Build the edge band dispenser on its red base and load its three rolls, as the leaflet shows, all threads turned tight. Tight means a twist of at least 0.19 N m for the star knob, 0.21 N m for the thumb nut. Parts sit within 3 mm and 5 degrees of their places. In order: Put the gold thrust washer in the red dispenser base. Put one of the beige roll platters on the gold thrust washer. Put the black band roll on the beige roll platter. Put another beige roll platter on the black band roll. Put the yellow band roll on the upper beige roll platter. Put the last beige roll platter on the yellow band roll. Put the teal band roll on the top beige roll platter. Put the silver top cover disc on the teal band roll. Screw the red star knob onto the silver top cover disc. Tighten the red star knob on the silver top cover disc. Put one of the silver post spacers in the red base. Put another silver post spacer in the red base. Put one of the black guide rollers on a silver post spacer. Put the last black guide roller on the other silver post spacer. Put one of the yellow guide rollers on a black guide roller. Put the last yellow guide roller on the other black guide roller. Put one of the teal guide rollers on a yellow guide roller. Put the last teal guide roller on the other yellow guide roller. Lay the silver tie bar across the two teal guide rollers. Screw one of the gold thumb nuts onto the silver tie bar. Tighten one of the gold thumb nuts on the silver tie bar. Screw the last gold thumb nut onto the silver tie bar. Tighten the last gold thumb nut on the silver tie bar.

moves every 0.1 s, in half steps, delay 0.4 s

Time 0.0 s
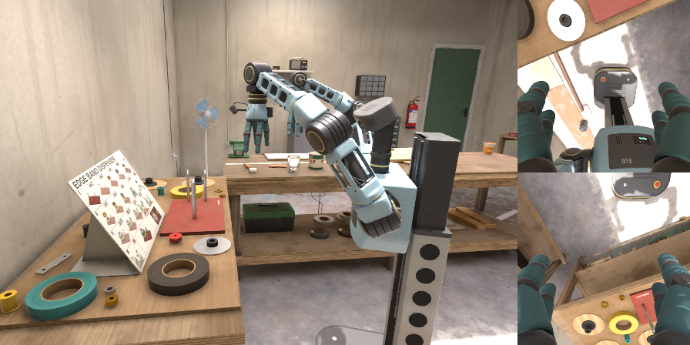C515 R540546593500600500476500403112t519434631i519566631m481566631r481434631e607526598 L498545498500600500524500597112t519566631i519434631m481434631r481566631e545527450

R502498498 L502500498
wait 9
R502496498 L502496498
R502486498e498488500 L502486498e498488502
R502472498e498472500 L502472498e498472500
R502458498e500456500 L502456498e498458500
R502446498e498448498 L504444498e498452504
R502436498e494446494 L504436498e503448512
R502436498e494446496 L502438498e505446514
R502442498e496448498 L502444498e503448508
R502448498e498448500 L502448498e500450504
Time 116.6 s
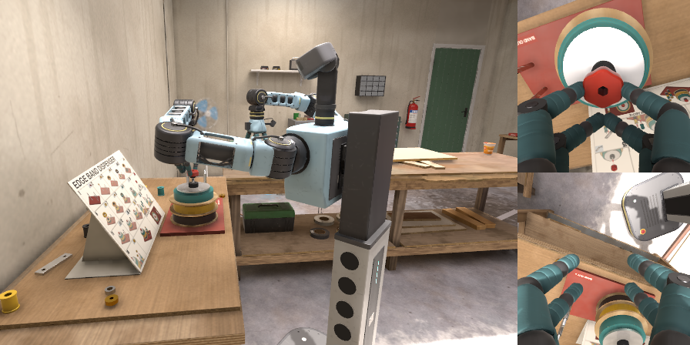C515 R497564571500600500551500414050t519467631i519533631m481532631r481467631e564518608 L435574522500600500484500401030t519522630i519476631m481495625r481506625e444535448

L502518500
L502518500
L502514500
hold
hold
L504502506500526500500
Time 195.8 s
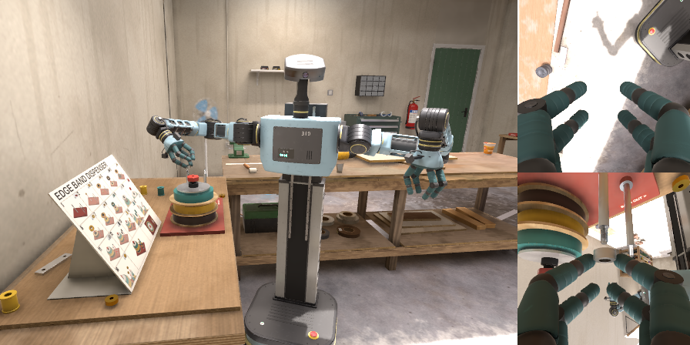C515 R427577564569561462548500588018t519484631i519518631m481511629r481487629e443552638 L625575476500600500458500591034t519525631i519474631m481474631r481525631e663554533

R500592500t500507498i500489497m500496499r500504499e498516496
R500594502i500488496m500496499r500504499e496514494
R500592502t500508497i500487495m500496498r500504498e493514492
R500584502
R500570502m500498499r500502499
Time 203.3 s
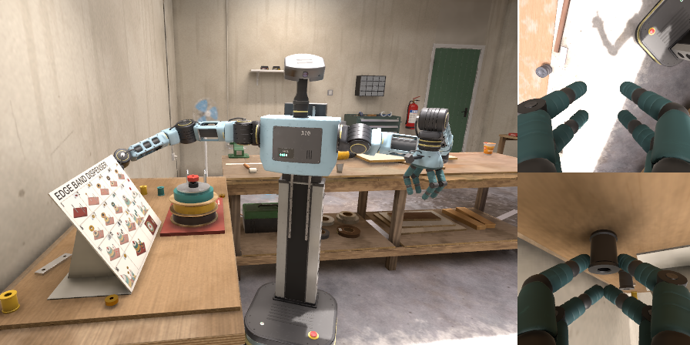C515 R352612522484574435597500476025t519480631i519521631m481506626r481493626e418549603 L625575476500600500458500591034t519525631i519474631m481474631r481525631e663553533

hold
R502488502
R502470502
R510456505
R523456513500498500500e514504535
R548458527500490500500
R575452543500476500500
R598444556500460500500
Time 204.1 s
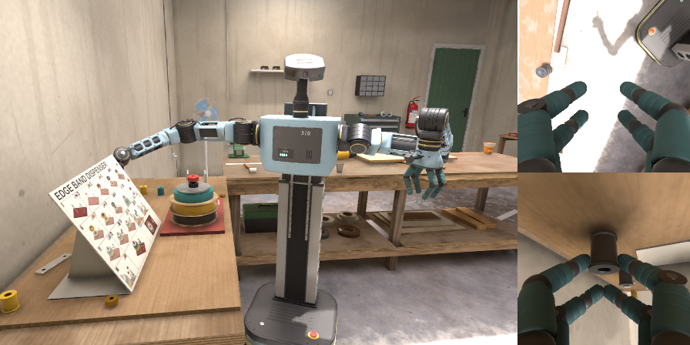C515 R352608522484574435597500476025t519480630i519521631m481506627r481493626e418548605 L625575476500600500458500591034t519525631i519474631m481474631r481525631e663553533

R610436565498448500500
R617432567498438498500
R619428566500432498500e537510552
R617426567500426498500
R617424567500424498500
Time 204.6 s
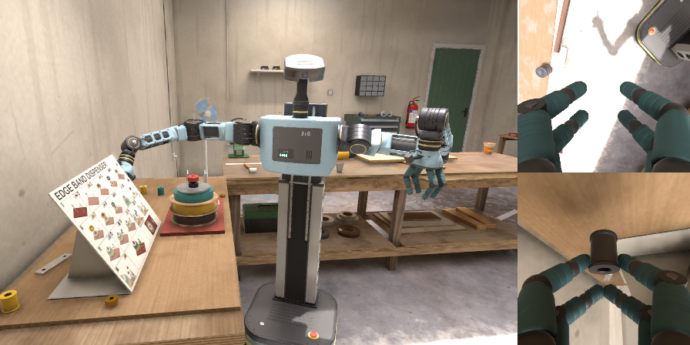C515 R368597531496574433600501495025t519480630i519521631m481506627r481493626e426549620 L625575476500600500458500591034t519525631i519474631m481474631r481525631e663553533

R617424567500424498500
R616426565500424498500
R617428567500426498500e515506515
R619432566500430496500e517504517
R614442565500440496500e524490523
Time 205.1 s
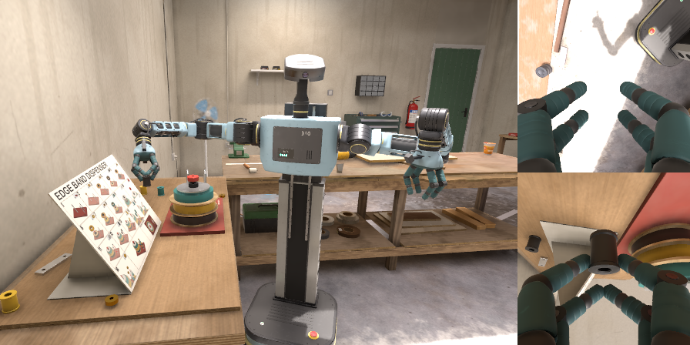C515 R395581546530575441589501546025t519480630i519521631m481506627r481493626e434550630 L625575476500600500458500591034t519525631i519474631m481474631r481525631e663553533

R604454559500450496500e530482528
R581476547500462498500e528490524
R554498531500476498500
R529512516500486498500
hold
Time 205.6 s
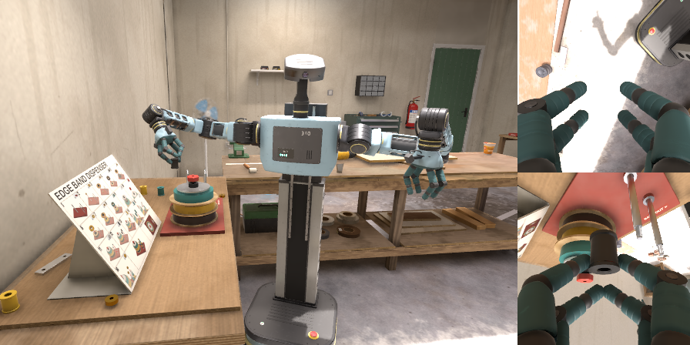C515 R420568560554575461558501581025t519480630i519521631m481506627r481493626e439549636 L625575476500600500458500591034t519525631i519474631m481474631r481525631e663553533

hold
R500500502500498498500
hold
hold
R500518500
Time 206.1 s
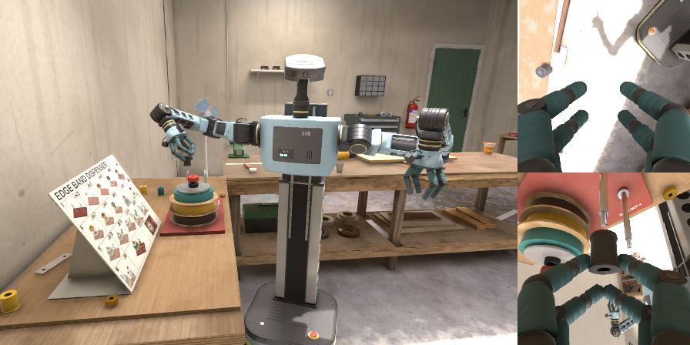C515 R427568564558574467549501587025t519480630i519521631m481506627r481493626e442549638 L625575476500600500458500591034t519525631i519474631m481474631r481525631e663553533

R500536500
R500550502
R500556502
R500568502e513512509
R500580502e510514507
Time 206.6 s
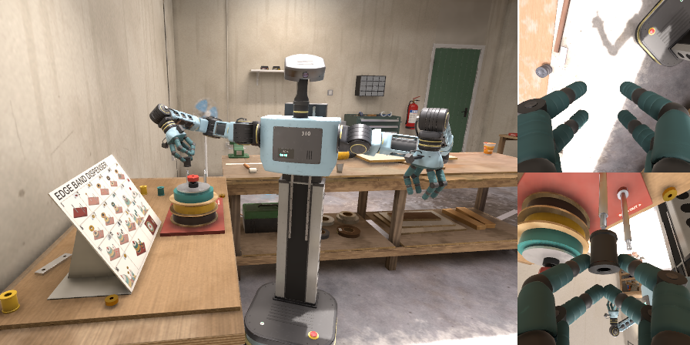C515 R427571564559574468548500588025t519480630i519521631m481506627r481493626e443549638 L625576476500600500458500591034t519525631i519474631m481474631r481525631e663553533

R500586502e508512505
R500588500e504510502
R500588500e502512500
R500586502
R500574502
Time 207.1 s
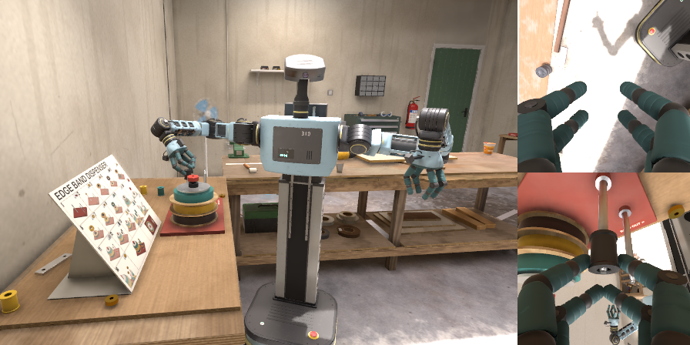C515 R427587564559574467548500588025t519480630i519521631m481506627r481493626e445552640 L625576476500600500458500591034t519525631i519474631m481474631r481525631e663554533

R500556502
R500532502
hold
hold
hold
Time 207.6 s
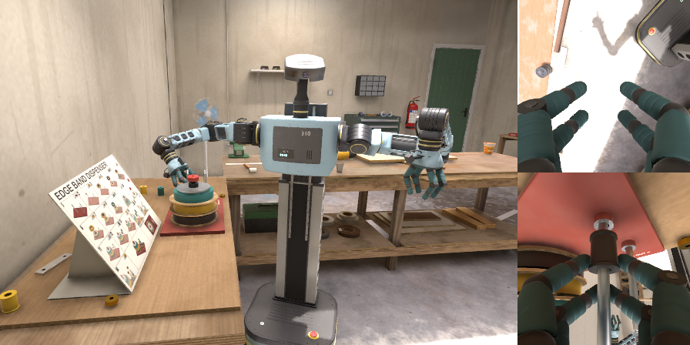C515 R427605564559574467548500588025t519480630i519521631m481506627r481493626e444553639 L625575476500600500458500591034t519525631i519474631m481474631r481525631e663553533

Rt500510497i500484494m500497498r500503498 L511492519e505494520
Rt500503499i500494498m500499499r500501499 L520482537e511484541
Rt500499500i500501500m500501500r500499500 L527466542e513468547
Rt500497500i500503500m500503501r500497501e500504500 L522450535e508454536
R500500500t500495500i500505500m500505501r500495501e500506500 L509438513e503442510
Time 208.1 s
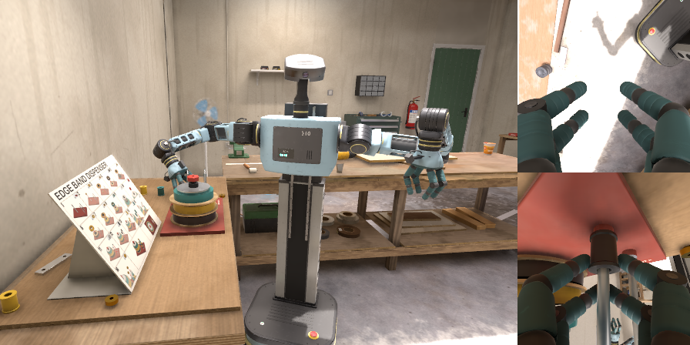C515 R427606564559574467548500588025t519480630i519521631m481506627r481493626e444553639 L625575476500600500458500591034t519525631i519474631m481474631r481525631e664553534

Rt500489500i500511500m500518503r500482503e500502500 L495432492e495434488
R496492502i500507500m500520503r500481503 L486434475e490436471
R486478507t500496500m500517503r500484503 L482442467e485444459
R473456516m500510502r500490502 L482456469e488460465
R457432523 L489476481e490476477
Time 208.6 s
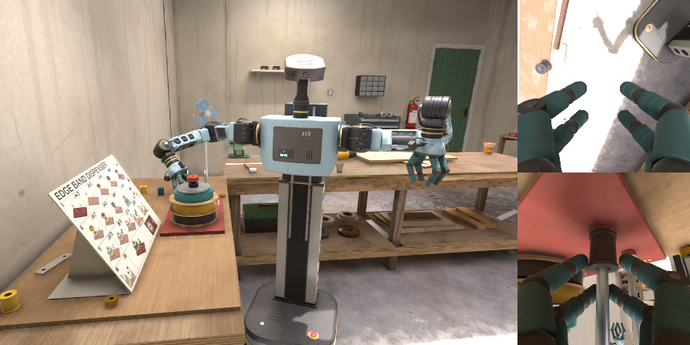C515 R427606565559574467548500588038t519473631i519527631m481513628r481487628e444554639 L629564482500600500458500591034t519525631i519474631m481474631r481525631e665543540

R442414532500508498500m500503500 Le495488490
R426408539500520496500m500502500
R413414546498536494500r500499500e496464500 L500498500
R399430549493552492500e496466500
R387450551491562493500e502480502
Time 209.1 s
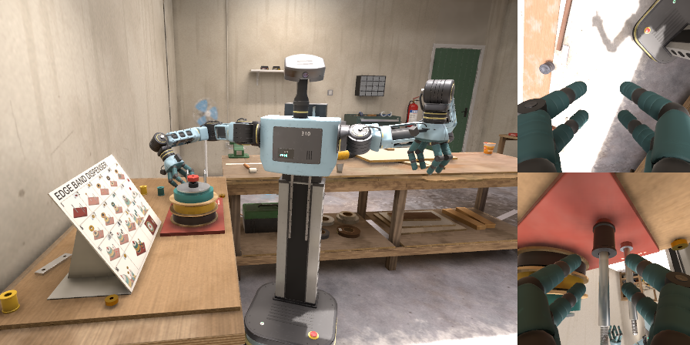C515 R420596568558574467549500587046t519469631i519531631m481530631r481470631e444552639 L626556477500600500458500591034t519525631i519474631m481474631r481525631e663535534

R379470554491570493500e502500500
R377488558491576493500
R378502562490580495500
R380510566488580497500
R384518570488578499500
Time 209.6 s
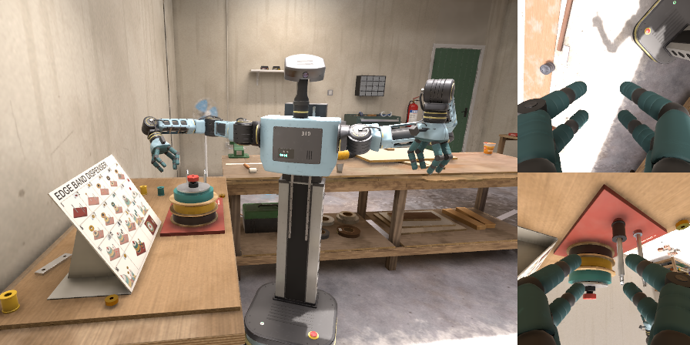C515 R397581578545569444578500562046t519469631i519531631m481531631r481469631e443548639 L626556477500600500458500591034t519525631i519474631m481474631r481525631e663536534

R389524573490574499500
R394528573490568501500
R406530568492556501500
R425524555494542502500
R448518539498528502500
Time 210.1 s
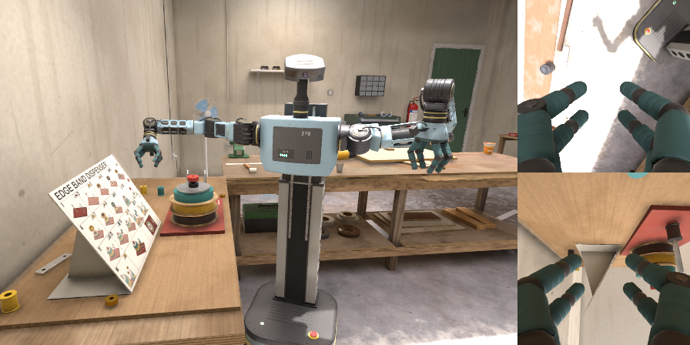C515 R370583592507562422600500509046t519469631i519531631m481531631r481469631e443550638 L626556477500600500458500591034t519525631i519474631m481474631r481525631e663536534

R473510522
hold
hold
hold
hold
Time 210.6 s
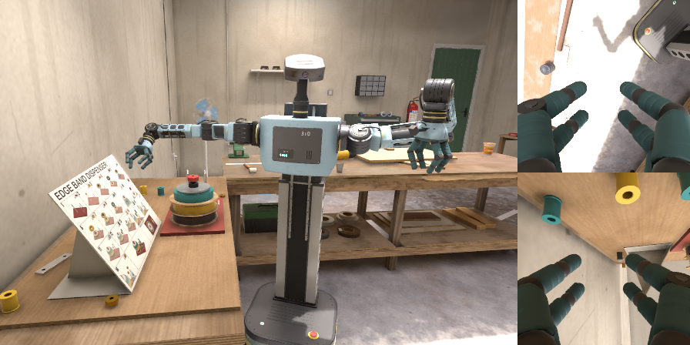C515 R355588603484559421598500480046t519469631i519531631m481531631r481469631e439552635 L626555477500600500458500591034t519525631i519474631m481474631r481525631e663536534

hold
R500500500 L502502500
R500500498 L504502498
R500500498
hold
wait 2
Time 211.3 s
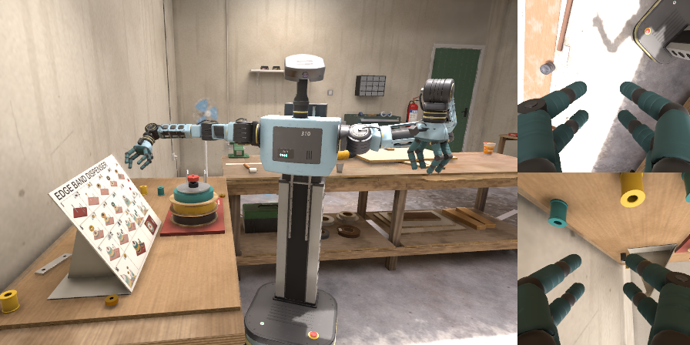C515 R354588604483559421598500479046t519469631i519531631m481531631r481469631e439552635 L626556477500600500458500591034t519525631i519474631m481474631r481525631e663535534

B504499507
B511499521
B520498538
B527498551
B533497560
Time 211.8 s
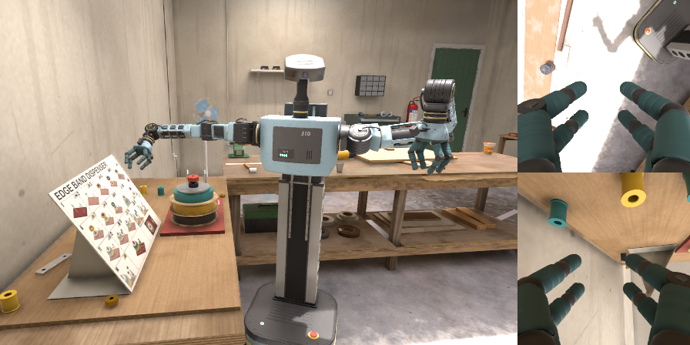C515 R354588602483559421598500479046t519469631i519531631m481531631r481469631e439552634 L627556477500600500458500591034t519525631i519474631m481474631r481525631e663536534

B536497566
B536497568
B535497565
B531498558
B525498548
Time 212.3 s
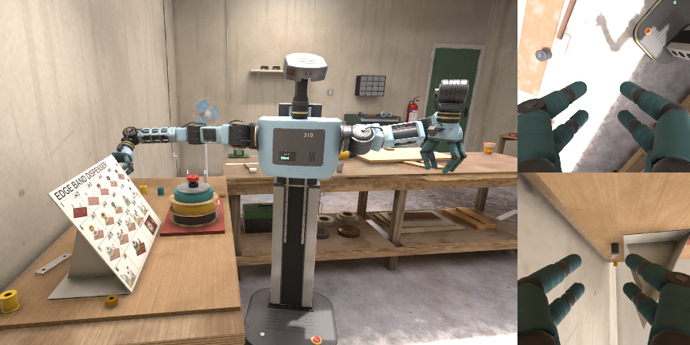C515 R349588549499559419600500499046t519469631i519531631m481531631r481469631e426552598 L641556480500600500441500580034t519525631i519474631m481474631r481525631e666536544

B518498534
B510499518
hold
hold
hold
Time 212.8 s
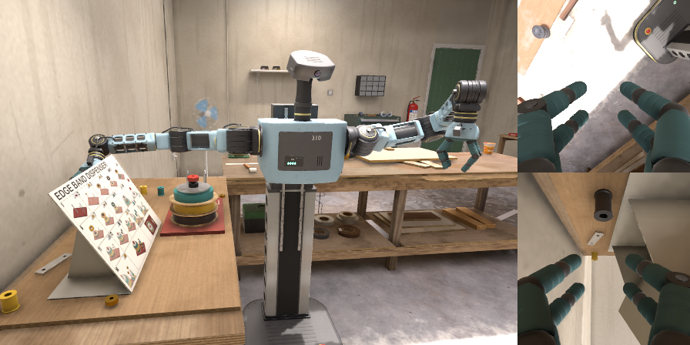C515 R355588495515559421598500519046t519469631i519531631m481531631r481469631e420552558 L655556486500600500426500567034t519525631i519474631m481474631r481525631e666535554

hold
hold
R498520500
R496540504
R498558500
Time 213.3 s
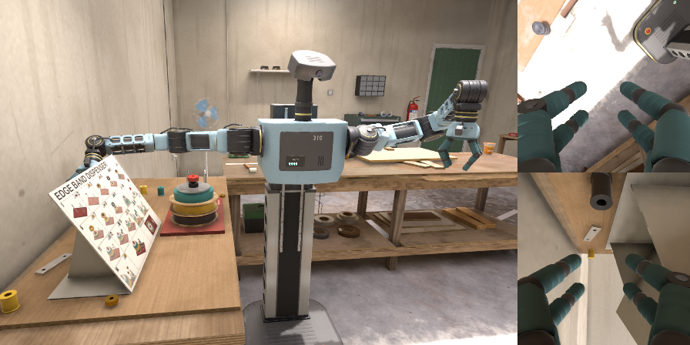C515 R356588494516559421598500520046t519469631i519531631m481531631r481469631e421552557 L656556488500600500425500566034t519525631i519474631m481474631r481525631e666535554

R502562494
R503558492
R504548494
R502530498
hold
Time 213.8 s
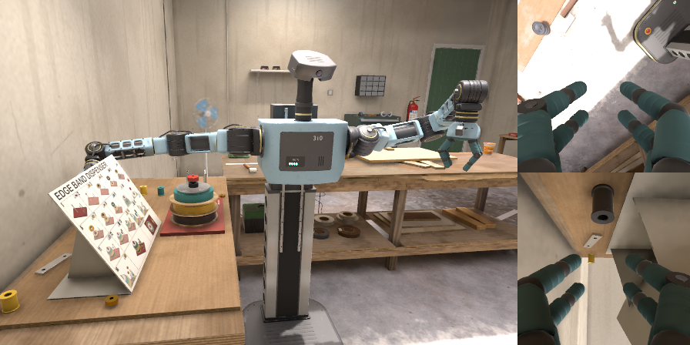C515 R355597493516559421598500520046t519469631i519531631m481531631r481469631e420556555 L656556487500600500425500566034t519525631i519474631m481474631r481525631e666535554

hold
hold
hold
hold
hold
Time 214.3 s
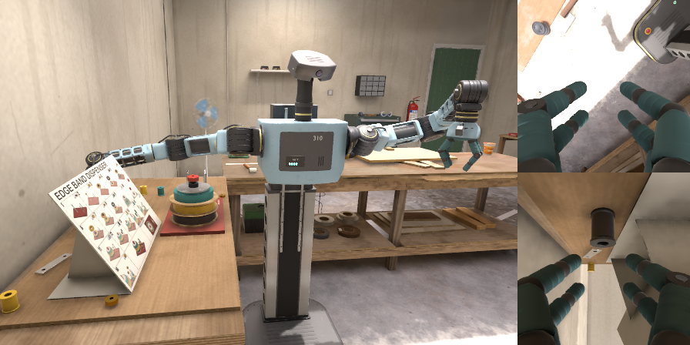C515 R356604492516559421598500520046t519469631i519531631m481531631r481469631e420559553 L656556487500600500425500566034t519525631i519474631m481474631r481525631e666535554

hold
R502498502
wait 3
R501516488
R502534476
R502544476
R503542486
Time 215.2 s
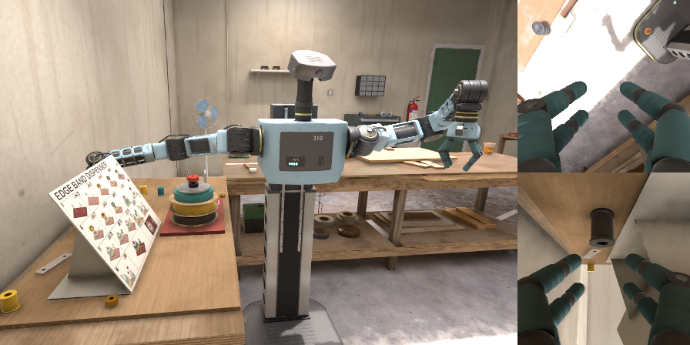C515 R356603492516559421598500520046t519469631i519531631m481531631r481469631e420559554 L656556487500600500425500566034t519525631i519474631m481474631r481525631e666535554

R502528496
hold
hold
hold
Rt500506500i500494500m500494500r500506500
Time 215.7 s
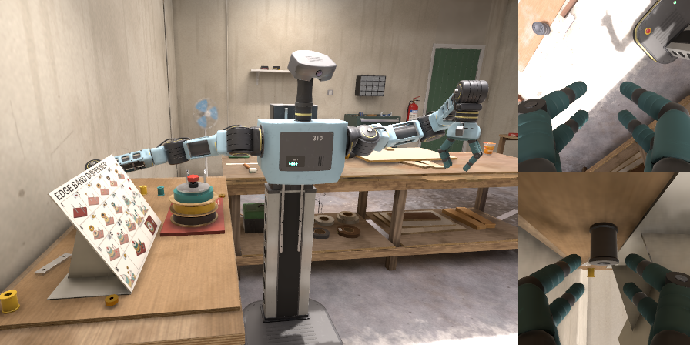C515 R356611489516559421598500520046t519469631i519531631m481531631r481469631e420562550 L656556487500600500425500566034t519525631i519474631m481474631r481525631e666535554

Rt500512500i500488500m500488500r500512500
Rt500512500i500488500m500488500r500512500
Rt500508500
Rt500503499i500494498m500495498r500505498
Rt500507497i500487495m500490496r500510496
Rt500511495i500480492m500484493r500516493
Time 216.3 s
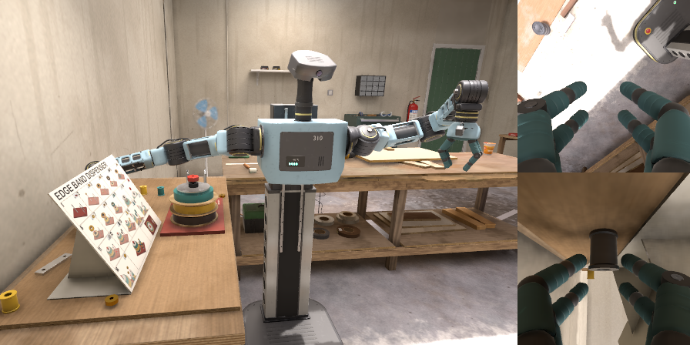C515 R356612489516559421598500520028t519478631i519522631m481522631r481478631e419562550 L656556487500600500425500566034t519525631i519474631m481474631r481525631e666535554

Ri500482493r500513495
Rt500514496i500481493m500490496r500510496
Rr500505498
Rt500513496m500496499
hold
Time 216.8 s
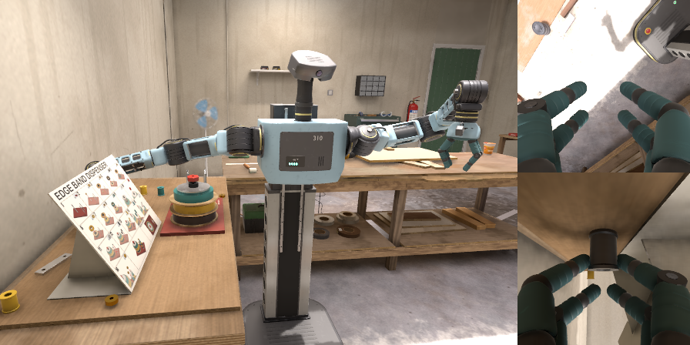C515 R356612489516559421598500520024t519480630i519520630m481507626r481493626e419562550 L656556487500600500425500566034t519525631i519474631m481474631r481525631e666535554

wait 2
R502496500
R502476500
R500450500
R502414500
R502384500
R502364500e499448520
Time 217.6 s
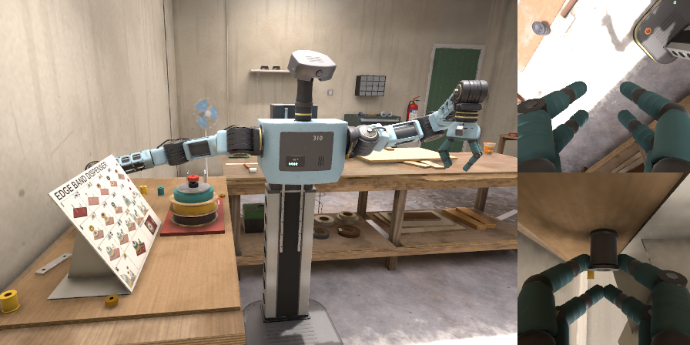C515 R356612489516559421598500520024t519480630i519520630m481506626r481494626e420562551 L656556487500600500425500566034t519525631i519474631m481474631r481525631e666535554

R504354496e499450512
R504350494
R505348490498496498500
R507348486498492498500
R509348481498486500500
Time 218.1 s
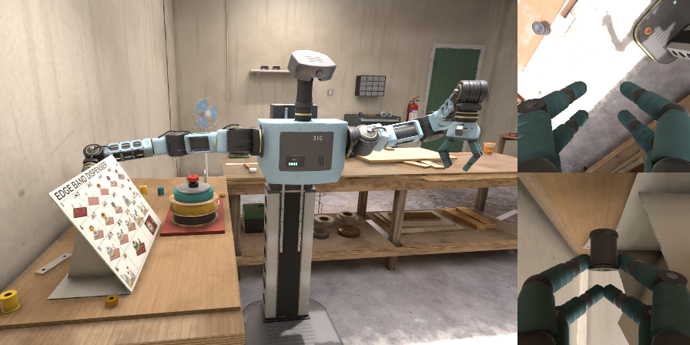C515 R356590489516559421598500520024t519480630i519520630m481506626r481494626e420551555 L656556487500600500425500566034t519525631i519474631m481474631r481525631e666536554

R514356473498482500500
R524368464498480498500
R535396454498480498500
R549426447498482498500
R568458439496482498500
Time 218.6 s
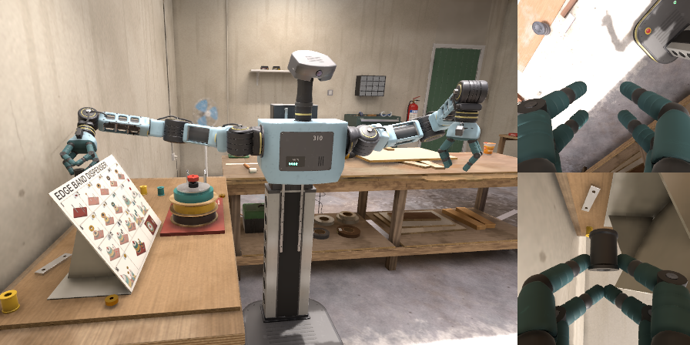C515 R357556486520560422597501525024t519480630i519520630m481506626r481494626e418537548 L656556487500600500425500566034t519525631i519474631m481474631r481525631e666535554

R590484434496480498500
R610506431498476498500
R622522430498474498500
R628532432498474498500
R630538433498476498500
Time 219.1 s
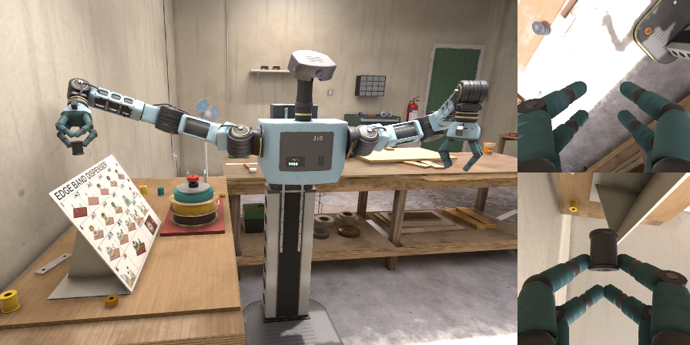C515 R367538475531560426592500539024t519480630i519520630m481506626r481494626e417531543 L656556487500600500425500566034t519525631i519474631m481474631r481525631e666535554

R632538437500478500500
R632536439500478500500
R634534439500482498500e500512506
R634534439498488498500e498512500
R634532439
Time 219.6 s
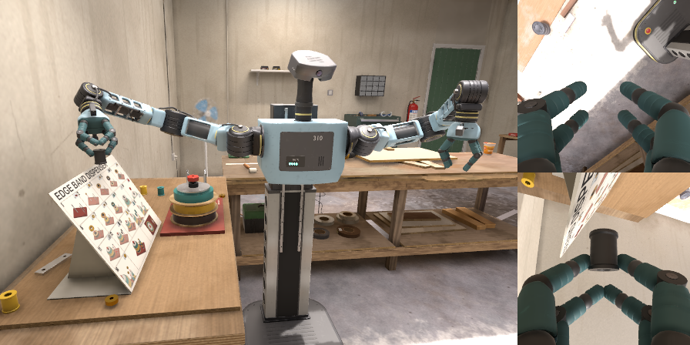C515 R394543459544559432584500555024t519480630i519520630m481506626r481494626e419534550 L656556487500600500425500566034t519525631i519474631m481474631r481525631e666535554

R636532441
R637530443500498500500
R637530443
R637532443
R637532443e486496443
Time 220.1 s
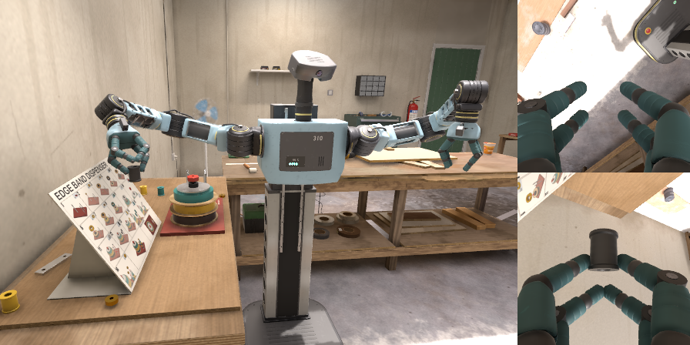C515 R424551445550559437578500563024t519480630i519520630m481506626r481494626e419535550 L656556487500600500425500566034t519525631i519474631m481474631r481525631e666536554

R631532445e485504431
R623532448
R600532459
R572528471
R539518485498500498500
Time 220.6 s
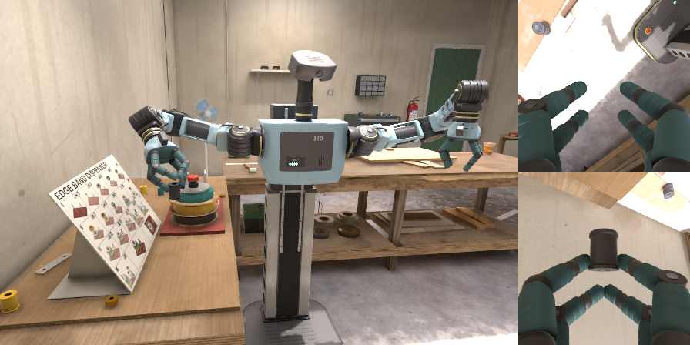C515 R454558431550560438577500563024t519480630i519520630m481506626r481494626e416533539 L656556487500600500425500566034t519525631i519474631m481474631r481525631e666536554

hold
hold
R500498502
hold
hold
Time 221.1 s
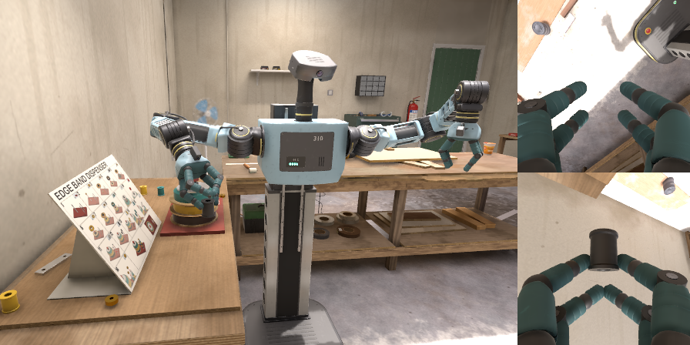C515 R471564424551559438577500563024t519480630i519520630m481506626r481494626e415535529 L656556487500600500425500566034t519525631i519474631m481474631r481525631e666536554

B500500498
B500501494
B500502490
B500502486
B500503481
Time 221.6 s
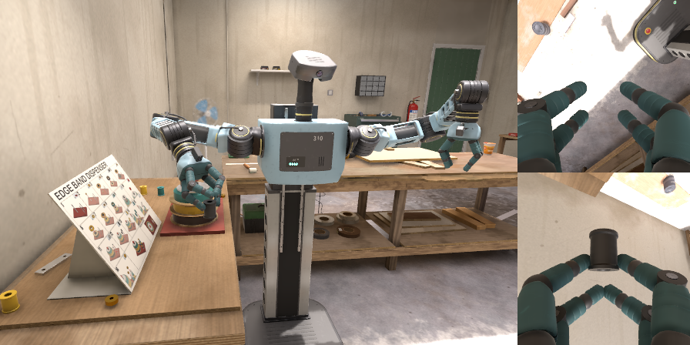C515 R471564424551559438577500563024t519480630i519520630m481506626r481494626e415535529 L656556487500600500425500566034t519525631i519474631m481474631r481525631e666536554

B500504477
B500504473
B500504470
B500505466
B500506462
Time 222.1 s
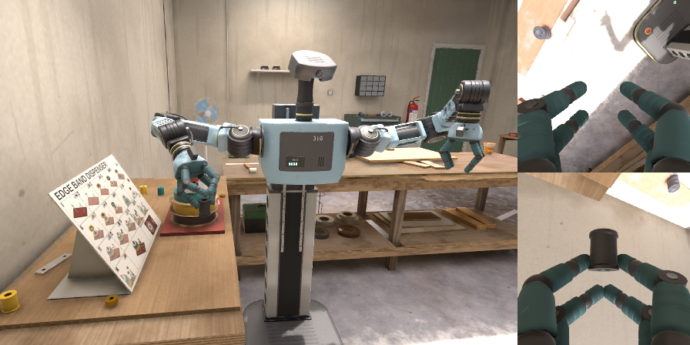C515 R466564428548559435581500559024t519480630i519520630m481506626r481494626e415535537 L654556481500600500429500570034t519525631i519474631m481474631r481525631e668536546

B500507458
B500507454
B500507450
B500508447
B500509445
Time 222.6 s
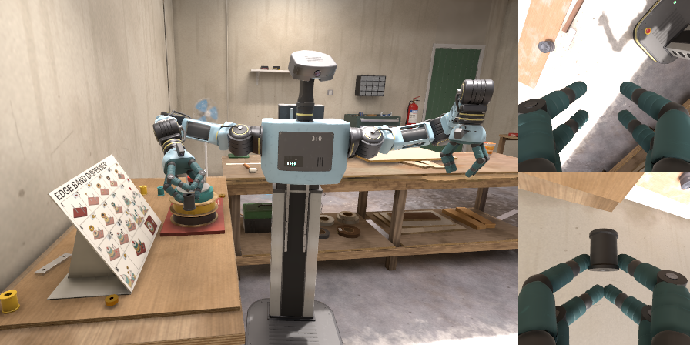C515 R453564438539559429588500548024t519480630i519520630m481506626r481494626e417535554 L646556467500600500438500579034t519525631i519474631m481474631r481525631e669536529

B500509442
B500509438
B500510435
B500511432
B500511430
